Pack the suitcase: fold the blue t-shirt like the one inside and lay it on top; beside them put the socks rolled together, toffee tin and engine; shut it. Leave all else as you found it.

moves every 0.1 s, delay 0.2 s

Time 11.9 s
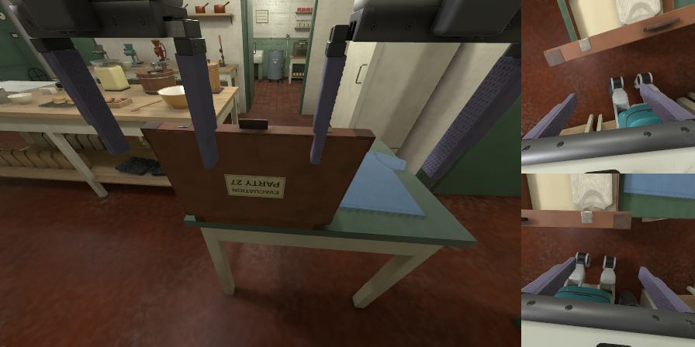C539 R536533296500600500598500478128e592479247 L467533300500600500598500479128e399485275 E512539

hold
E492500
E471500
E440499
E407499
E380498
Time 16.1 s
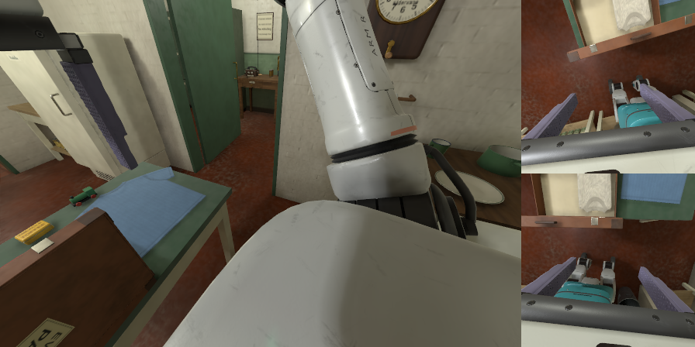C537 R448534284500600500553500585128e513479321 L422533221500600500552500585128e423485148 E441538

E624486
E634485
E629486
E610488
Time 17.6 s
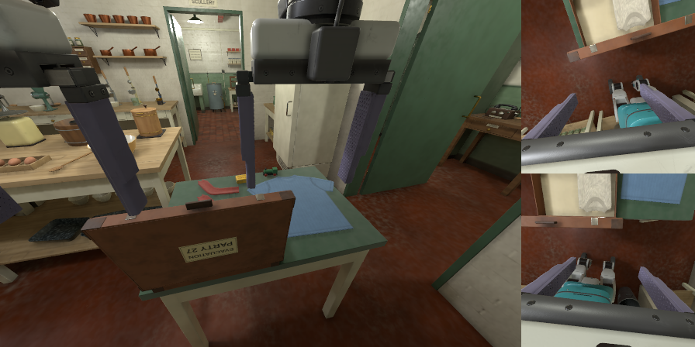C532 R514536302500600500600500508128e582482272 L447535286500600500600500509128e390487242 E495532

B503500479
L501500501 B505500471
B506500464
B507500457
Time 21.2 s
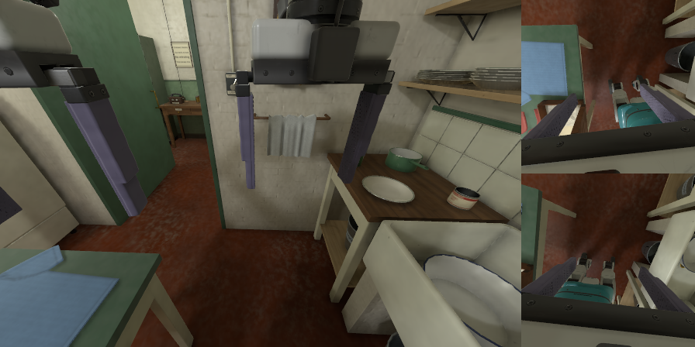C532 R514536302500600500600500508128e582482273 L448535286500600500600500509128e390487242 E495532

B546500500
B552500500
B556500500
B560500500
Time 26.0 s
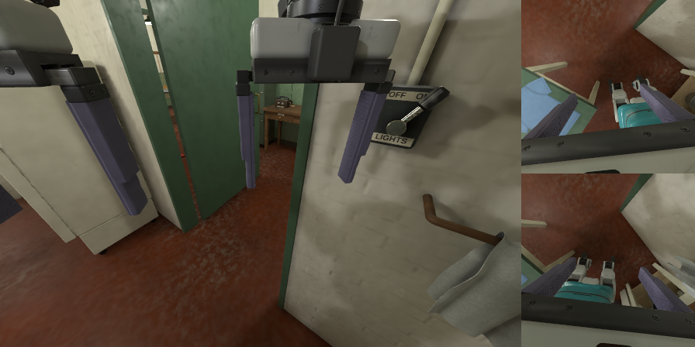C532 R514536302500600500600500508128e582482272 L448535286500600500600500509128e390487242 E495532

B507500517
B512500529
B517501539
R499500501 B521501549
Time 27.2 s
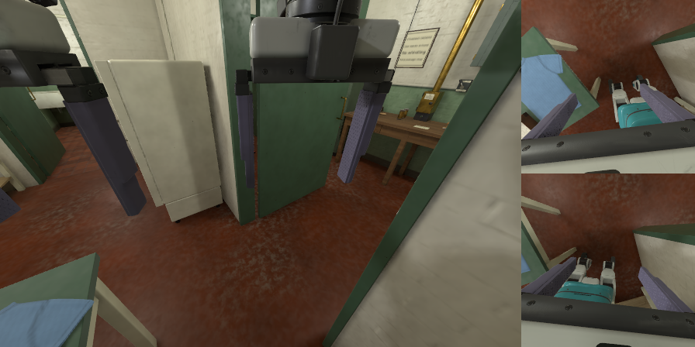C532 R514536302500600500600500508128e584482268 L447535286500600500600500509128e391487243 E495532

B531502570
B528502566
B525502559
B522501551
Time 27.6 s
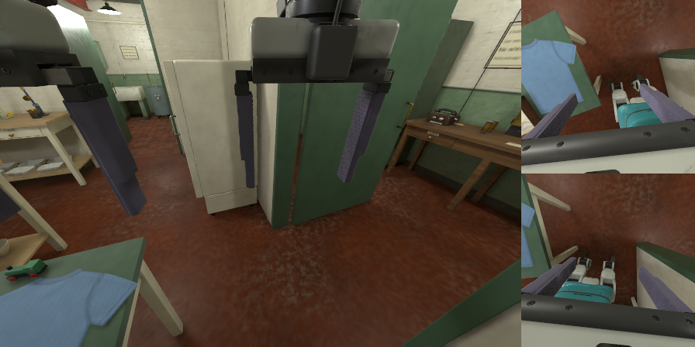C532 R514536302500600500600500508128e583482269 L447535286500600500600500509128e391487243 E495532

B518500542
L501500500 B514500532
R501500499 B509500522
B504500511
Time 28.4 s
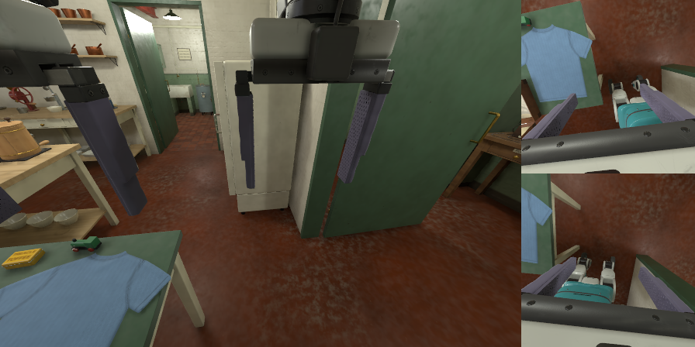C532 R514535302500600500600500508128e582482273 L447535286500600500600500509128e390487243 E495532

B544500501
B552500501
B558500501
B562500501
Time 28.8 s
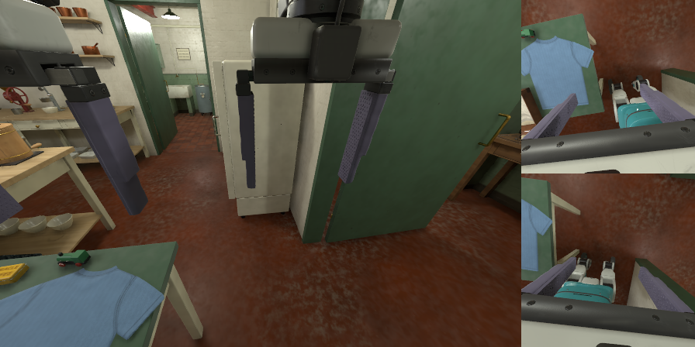C532 R514536302500600500600500508128e582482273 L448535286500600500600500509128e390487242 E495532

L500501501 B565500501
B565500500
B563500500
B559500500
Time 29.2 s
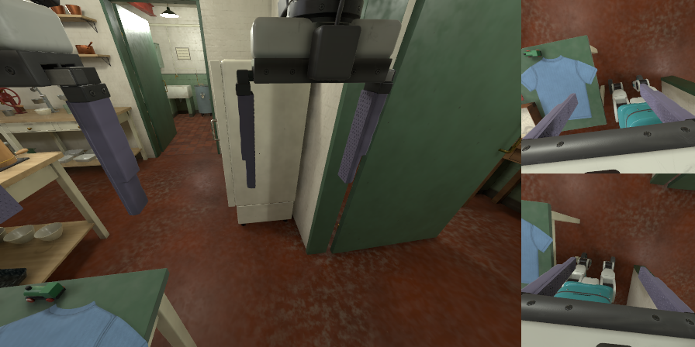C532 R514536302500600500600500508128e582482272 L448535286500600500600500509128e390487242 E495532

B553500501
B545500501
B537500500
B527500500
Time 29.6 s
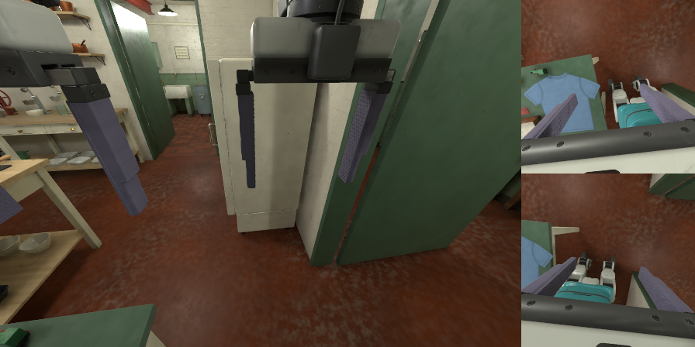C532 R514536302500600500600500508128e582482272 L448535286500600500600500509128e390487241 E495532

B515500500
B505500501
B500500504
B500500510
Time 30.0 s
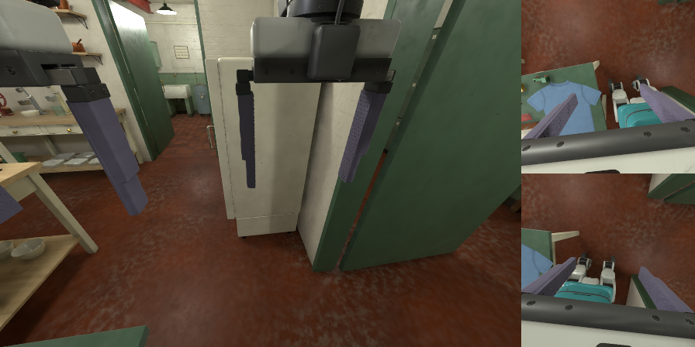C532 R514536302500600500600500508128e582482272 L448535286500600500600500509128e390487242 E495532

B501500517
B502500524
R499500500 L499500500 B503501530
B503501536
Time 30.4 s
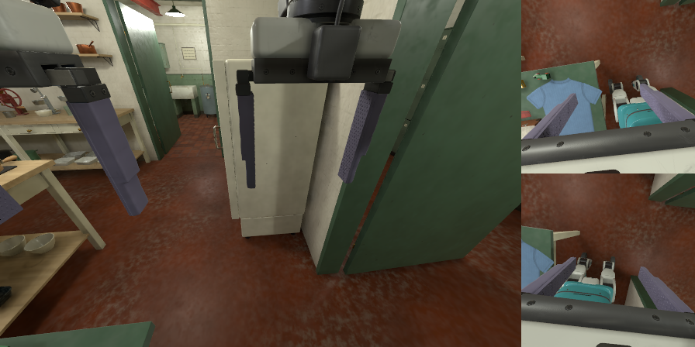C532 R514536302500600500600500508128e583482271 L448535286500600500600500509128e390487243 E495532

B503500542
B503500547
R500500500 B504500552
B504500558
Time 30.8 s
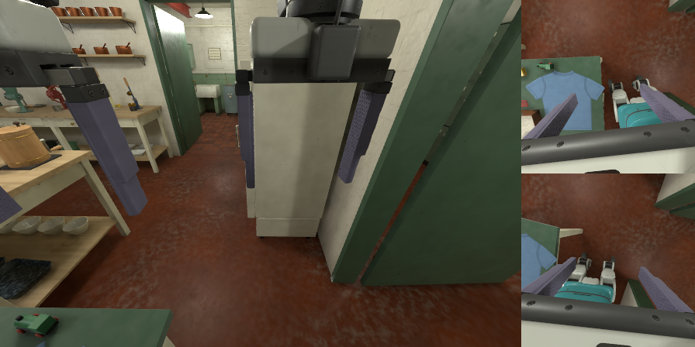C532 R514536302500600500600500508128e582482272 L447535286500600500600500509128e390487242 E495532

L499500500 B504500562
B505500566
R500500500 B505500570
B505500574
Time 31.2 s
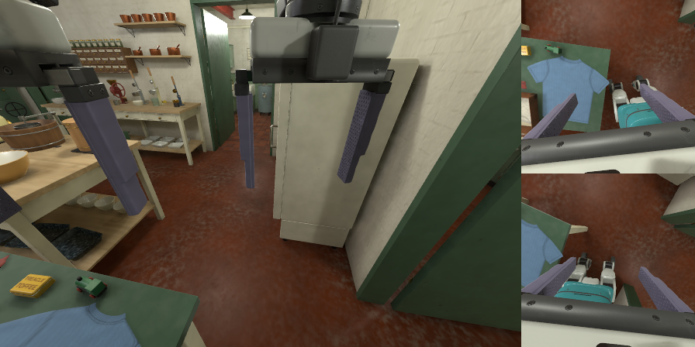C532 R514536302500600500600500508128e582482273 L447535286500600500600500509128e390487242 E495532

B505501576
L499500499 B506501578
B506500580
L500500500 B505500582
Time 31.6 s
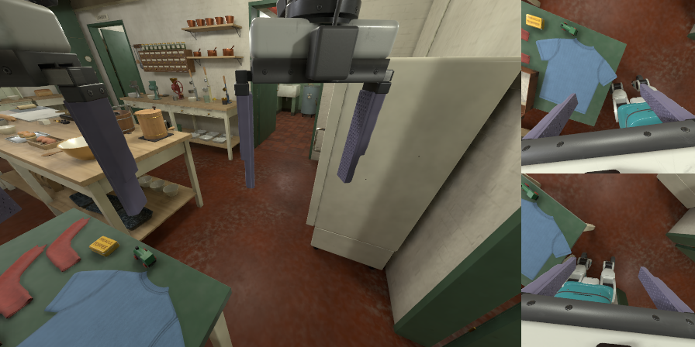C532 R514536302500600500600500508128e582482273 L447535286500600500600500509128e390487242 E495532

B505501583
B506501583
R499500500 B506500583
B506500583
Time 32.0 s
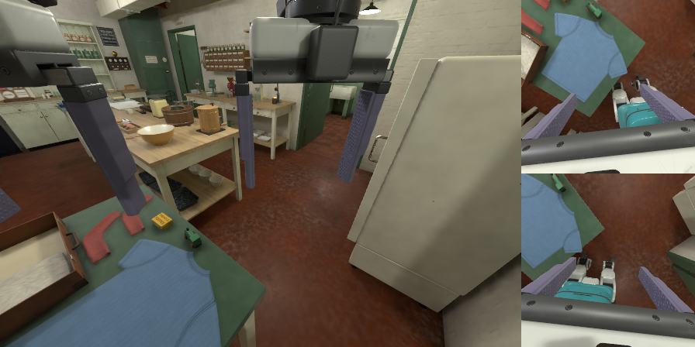C532 R514536302500600500600500508128e582482273 L447535286500600500600500509128e390487242 E495532

B505500581
B505501579
B505501577
B506500575
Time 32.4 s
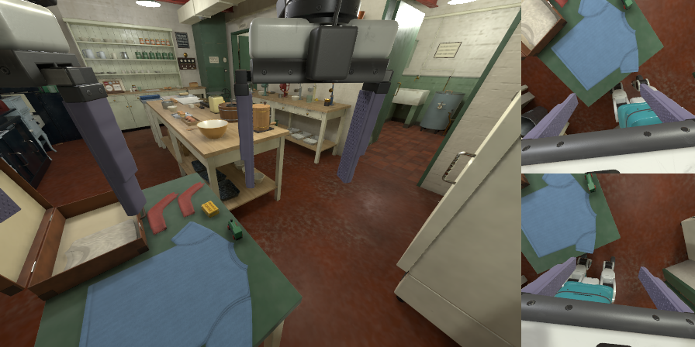C532 R514536302500600500600500508128e584482270 L447535286500600500600500509128e391487245 E495532

B505500572
B505500568
B504500564
B504500559
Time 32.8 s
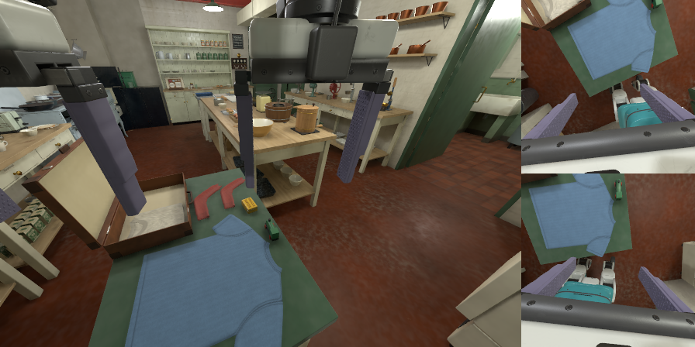C532 R514536302500600500600500508128e582482273 L447535286500600500600500509128e390487242 E495532

B504500554
B504500550
B503501545
B502501538
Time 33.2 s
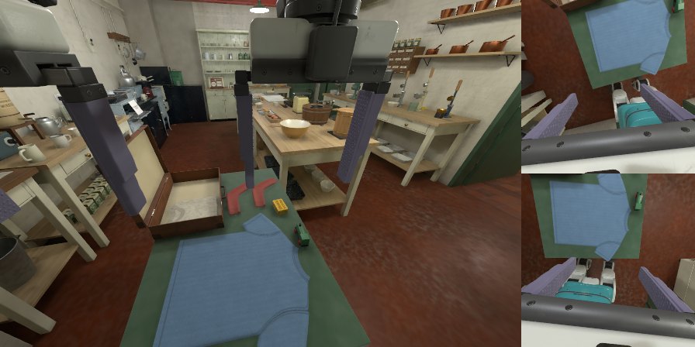C532 R514536302500600500600500508128e582482273 L447535286500600500600500509128e390487242 E495532

L500500500 B502500532
R501500499 B502500526
R502500500 L502500501 B502500520
B501500514
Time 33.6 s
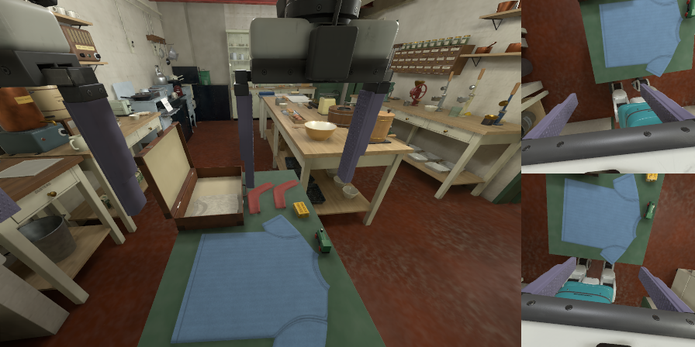C532 R514536302500600500600500508128e582482273 L447535286500600500600500509128e390487242 E495532

B500500507
hold
hold
hold
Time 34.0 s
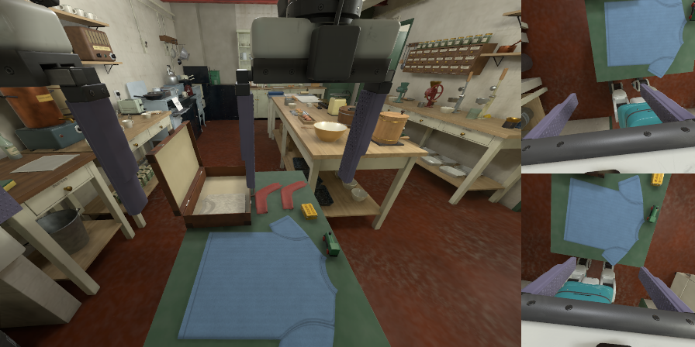C532 R514536302500600500600500508128e582482273 L448535286500600500600500509128e390487242 E495532

hold
hold
E501502
E505518
E511546
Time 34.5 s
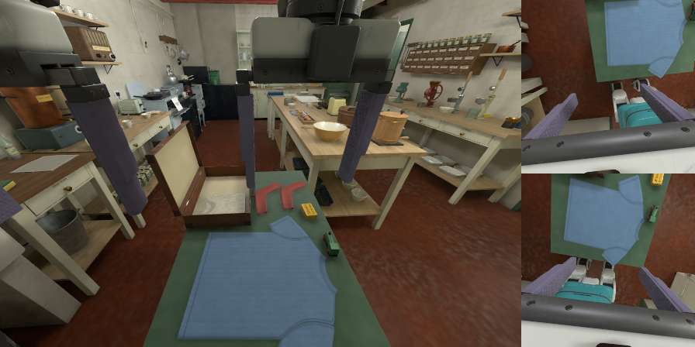C532 R514536302500600500600500508128e582482273 L448535286500600500600500508128e390487242 E495532

E516572
E518582
E515570
hold
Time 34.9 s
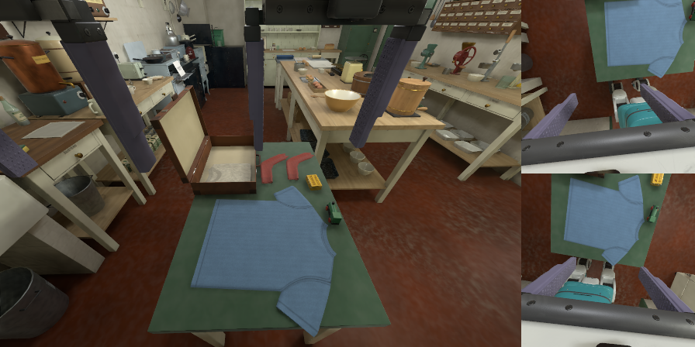C549 R519529304500600500600500502128e585476270 L452529293500600500600500502128e391481252 E499549

hold
hold
hold
hold
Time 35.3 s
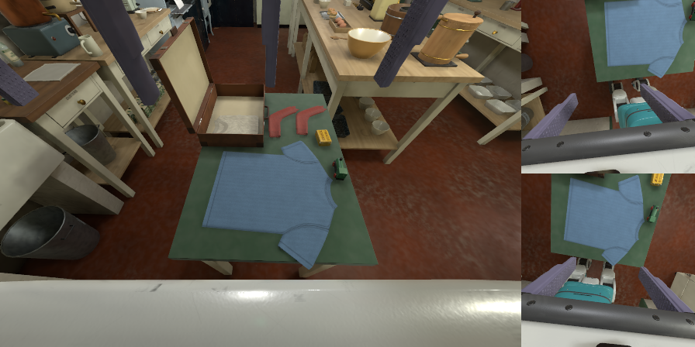C555 R521527305500600500600500500128e586474270 L453527295500600500600500500128e392479256 E500555

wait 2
R501513496500500500494 L501513500500500500494
R502526492500501500487 L502526500500501500487
R503532490 L503532501
R503532490500501500486e510505500 L503532501500501500481
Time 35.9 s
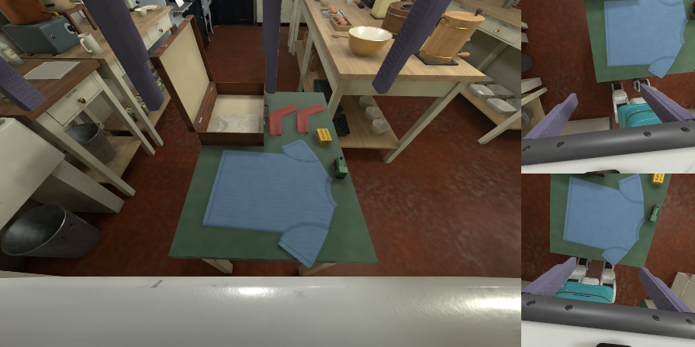C555 R521533304500600500600500499122e588475270 L453533295500600500600500499128e390481257 E500555

R503533489e509504500 L503533501
R503533489500501500492e508505501 L503534501500501500488
R503535489e507507503 L504535500e498507506
R503536489500501500492e506507504 L504536501500501499492e498507506
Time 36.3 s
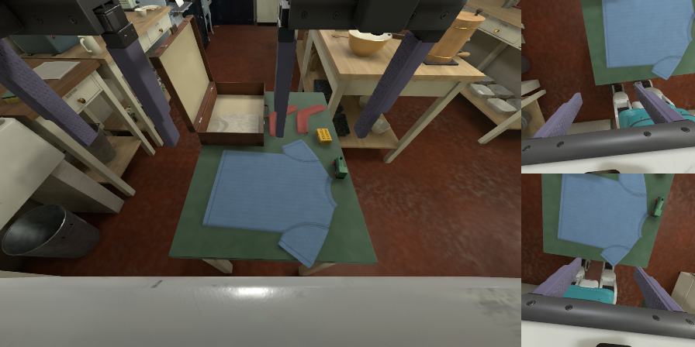C555 R523548299500600500600500498100e592477271 L455548296500600500600500498101e389484260 E500555

R503538488e505507505 L503537501
R503539488500501500492e503507506 L503539501500501500492
R503539488e501507507 L504540501
R504540487500501500492e500506508 L504540501501501500492
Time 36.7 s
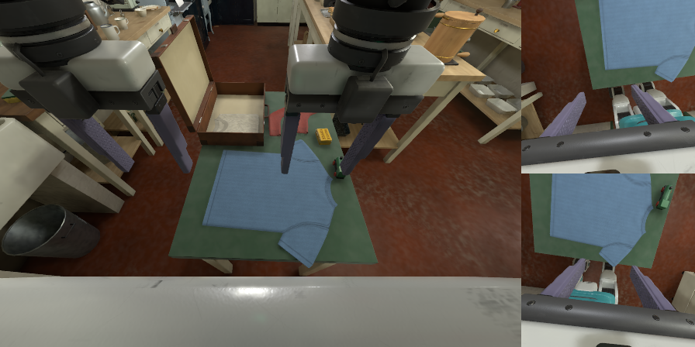C555 R524567293500600500600500496084e594480273 L457566296500600499600500496085e389488264 E500555

R504540487e497506509 L504540500
R503540487500501500492e495507511 L504540500500501500492
R503540488e493507512 L504540501500501500500
R504539488500501501493e490507512 L503539501500501500492
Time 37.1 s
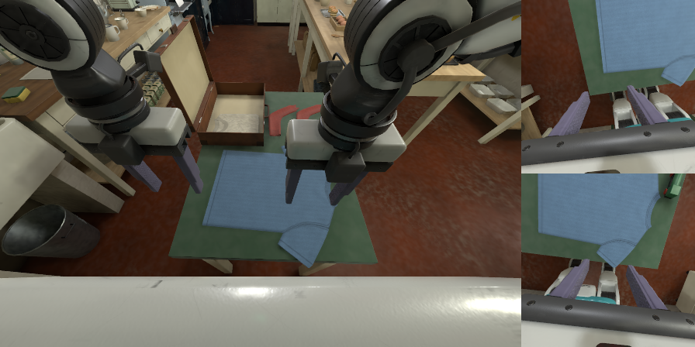C555 R526585287500600500600500495068e592483277 L458585296500600500600500495069e391491272 E500555

R505537488e489507513 L503538501e503521520
R505536488500501500493e487509515 L504537501501501499493e501526520
R504535488e484511516 L504535501501501499500e503525517
R504534489500501500494 L503534501500501500494e503528517
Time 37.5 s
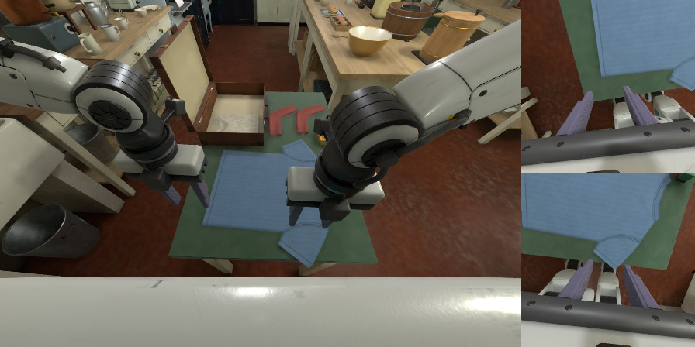C555 R528602282500600500600500493054e587487283 L460602296500600500600500493054e394500280 E500555

R504532490e492523519 L503533501
R504531490500501500494e502536521 L503532501501501500494e504524513
R504531490e508543520 L503530501e501527512
R504528491e509543516 L503528500e499530510
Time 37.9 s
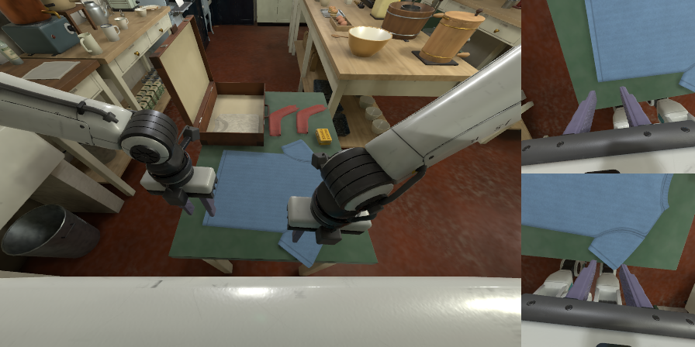C555 R529616277500600500600500492042e583497292 L461616296500600500600500492042e396511287 E500555

R502517495e506527509 L501517500e498520505
hold
hold
hold
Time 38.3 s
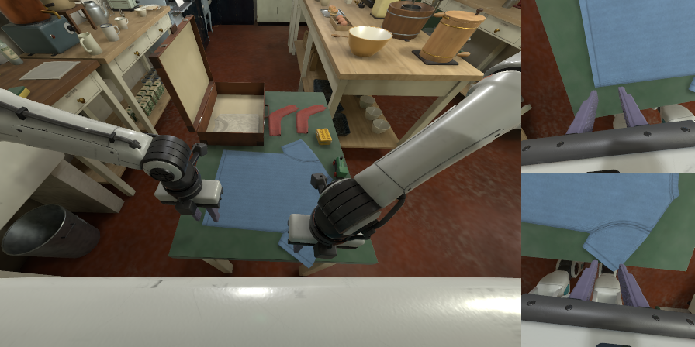C555 R530623275500600500600500492042e586509296 L462622297500600500600500492042e396520290 E500555

R501506500e505512502 L500506501
R501513500e508525504 L500513501500501500500
R501516500e510529504 L501516501
R501516500500501500500e510527503 L500517502
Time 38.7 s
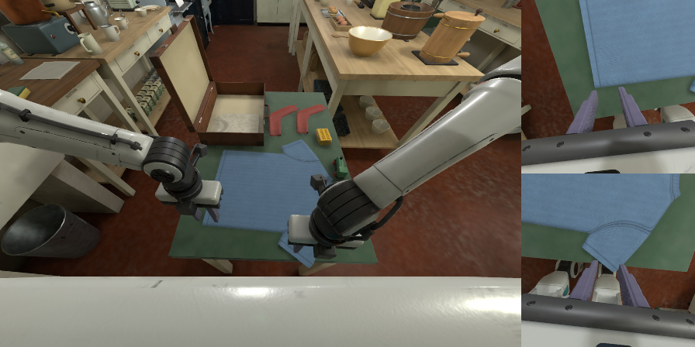C555 R530626275500600500600500492042e588515297 L462626297500600500600500491042e396521291 E500555

R501517500e506523502 L500518502e499516503
R501518500e506523501 L500517501e496522501
R501516500e508523500 L500516501500501499500
R501513500e506519499 L500514502
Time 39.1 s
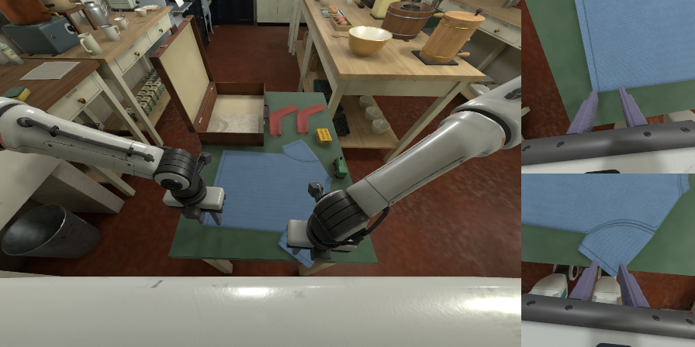C555 R531634275500600500600500491042e591526298 L462634297500600500600500491042e397528292 E500555

R501508500e502509500 L500508501500500500500
hold
hold
hold
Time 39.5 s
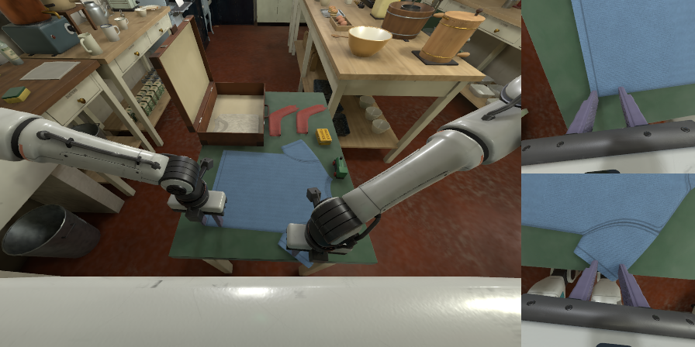C555 R531637275500600500600500491042e592532298 L462637298500600500600500491042e397531292 E500555

L500500500
R500501500 L500501500
R500502500 L500502500
R500502500 L500503500
R500502500 L500503500
R500502500 L500502500
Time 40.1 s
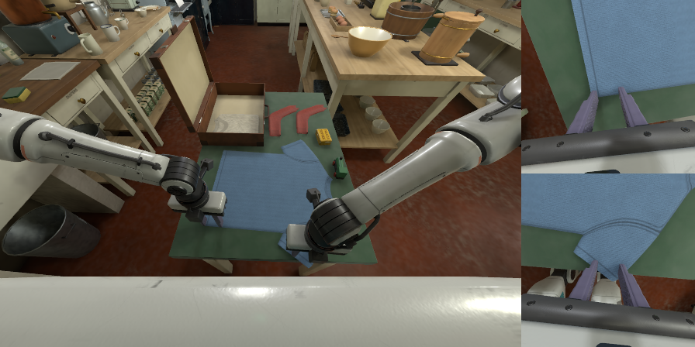C555 R531637275500600500600500491042e591532298 L462638298500600500600500491042e397532292 E500555

R500502500
R500502500 L500501500
L500502500
hold
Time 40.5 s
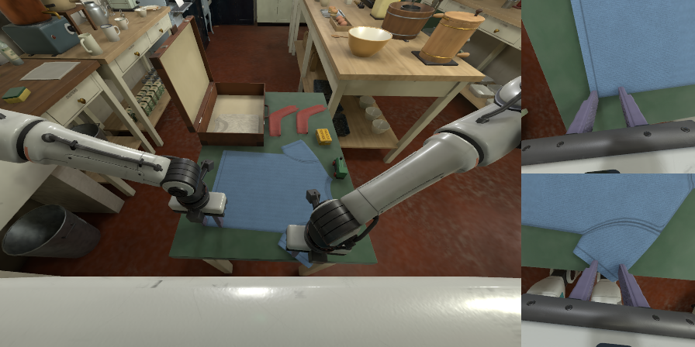C555 R531638275500600500600500491042e591533298 L462638298500600500600500491042e397532292 E500555

R500501500
R500502500 L500501500
R500502500
R500502500 L500501500
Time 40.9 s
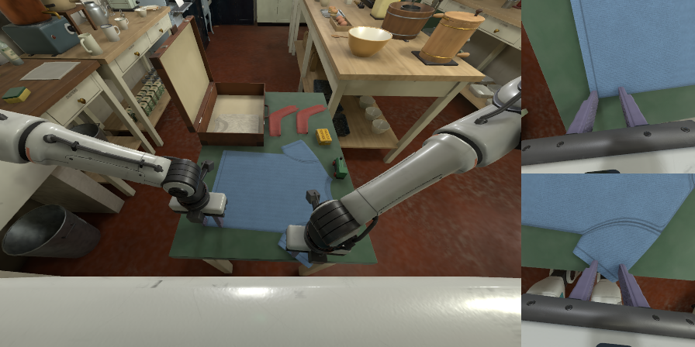C555 R531639275500600500600500491042e591533298 L462639298500600500600500491042e398533292 E500555

R500502500 L500501500
L500501500
hold
hold
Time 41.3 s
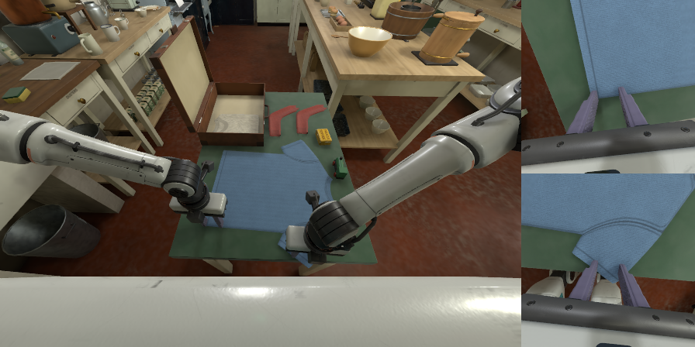C555 R531640275500600500600500491042e591534298 L462639298500600500600500491042e398533293 E500555

L500501500
R500501500
R500502500 L500502500
hold
hold
L500502500
R500502500500501500494 L500502500500500500494
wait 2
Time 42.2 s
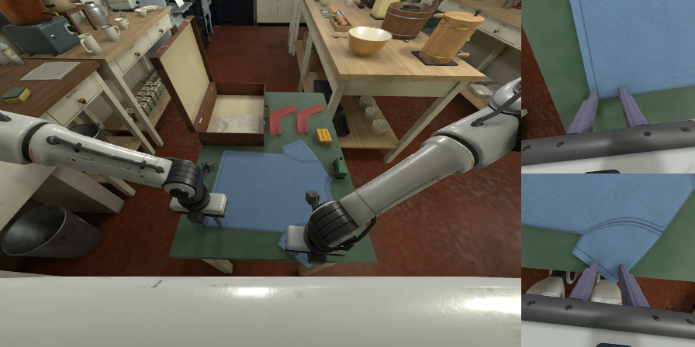C555 R531640275500600500600500491042e591534298 L462640298500600500600500491042e398533293 E500555

hold
L500503500
hold
R501503501499500500496 L501502500499500499495
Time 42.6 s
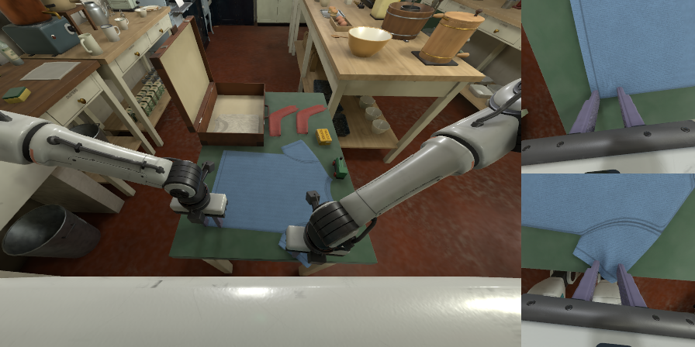C555 R531640275500600500600500490036e591534298 L462640298500600500600500491037e398533293 E500555

L502502500
R501502500500500500494 L502502500500500500495
L503502499
R501502500500500499496 L503502499499500499495
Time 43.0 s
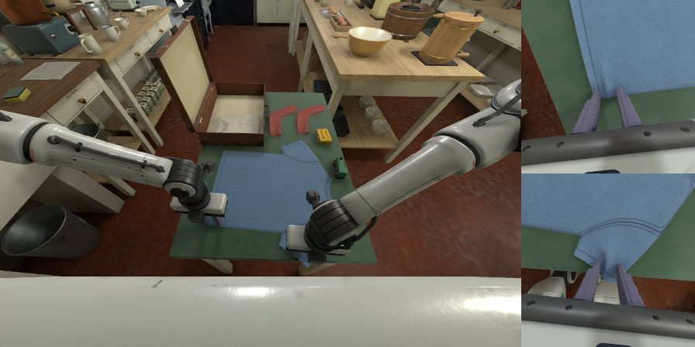C555 R531640275499600500600501490027e592534298 L462640298500600500600500491027e398533293 E500555

L503502499499500499500
R501503500500500500494 L503502499500500500495
hold
R501502500500500500496 L503502499499500499495
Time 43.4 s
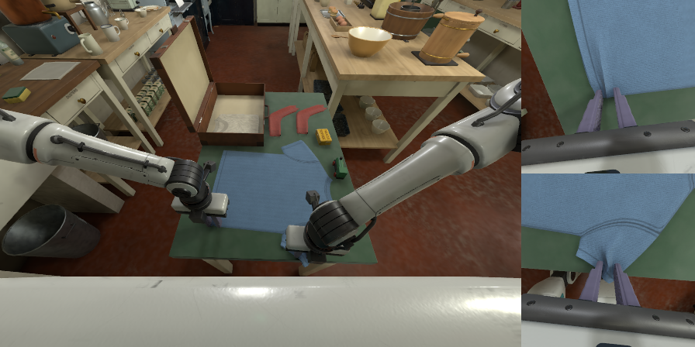C555 R531640275500600500600500490018e592534298 L463640298500600500600500491018e399533294 E500555

L503503499
R501503500500500499495 L503503499500501499496
L504502499500501500500
R501502500500500500497 L503502499499500500497
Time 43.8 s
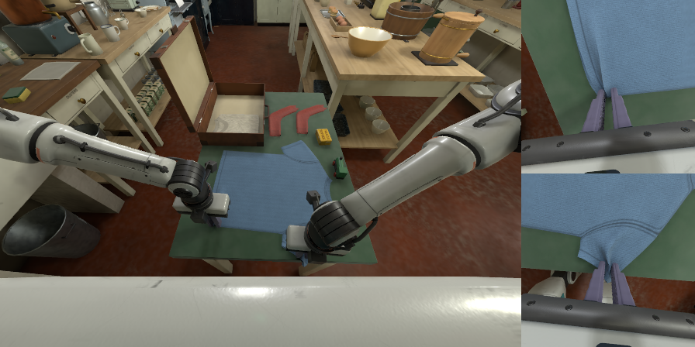C555 R531640275500600500600500490009e592534298 L464640298500600501600500490009e400534294 E500555

L503503499
R501503500 L503503500
L503502500
L503502499
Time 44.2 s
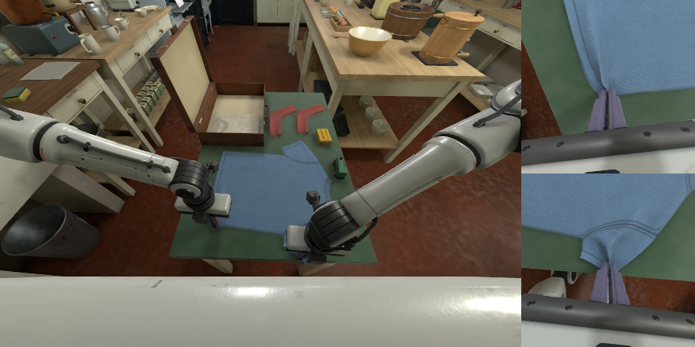C555 R531640275499600500600501490004e592534298 L465640298500600500600500491004e401534295 E500555

L503502499
L503502499
L502502500
hold
